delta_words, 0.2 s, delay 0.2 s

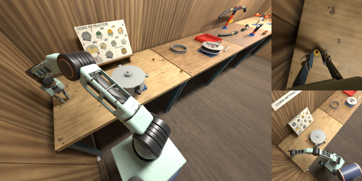R -551 585 402, -12 99 7, 48 -1 88, 28. Base. Camera 1461, 0 77 64, 100 0 0

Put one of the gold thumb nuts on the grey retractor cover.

R right 0 close 14
